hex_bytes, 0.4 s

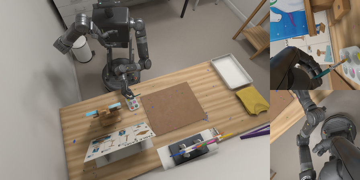R -133 699 692, 82 32 47, -23 94 -26, 72, tips 15 3 124, 24 90 126, 6 90 125, -10 41 66, -21 40 59. L -26 1044 439, 74 51 -44, 43 15 89, 4, tips 15 -37 125, 24 -56 126, 6 -57 125, -10 -43 56, -22 -42 51. Base. Camera 1145, -1 90 43, 100 1 0

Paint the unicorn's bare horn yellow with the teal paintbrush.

8008008008008008003E480080080080080080080080080080080080080080080088581085C7FB85880AFFF800800800800800800800800800800800800800800800800800800
